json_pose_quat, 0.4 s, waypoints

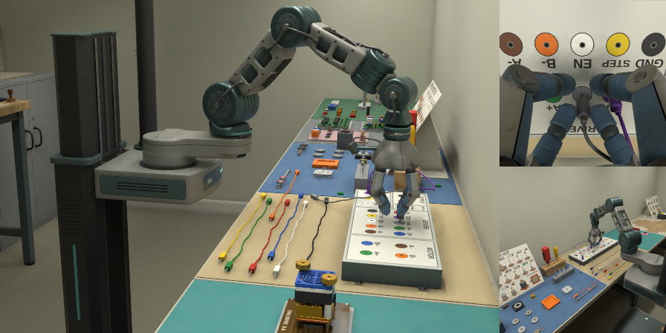R 643 -116 81, 2 1 -100, 70 71 2, 29, tips 0 -23 157, 23 0 157, 0 25 157, -23 0 157. Base. Camera 617 -1551 525, -21 95 -24, 98 22 1
{"arm": {"position": [0.643, -0.116, 0.081], "rotation": [0.007, 0.379, 0.925, 0.006], "gripper": 0.029, "thumb": [0.000, -0.023, 0.157], "index": [0.023, 0.000, 0.157], "middle": [0.000, 0.025, 0.157], "ring": [-0.023, 0.000, 0.157]}, "base": [0.000, 0.000, 0.000]}

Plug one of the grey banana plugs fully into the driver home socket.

{"arm": {"position": [0.658, -0.117, 0.089], "rotation": [0.000, 0.379, 0.925, 0.001], "gripper": 0.036, "thumb": [0.000, -0.024, 0.157], "index": [0.024, 0.000, 0.157], "middle": [0.000, 0.031, 0.159], "ring": [-0.024, 0.000, 0.157]}}
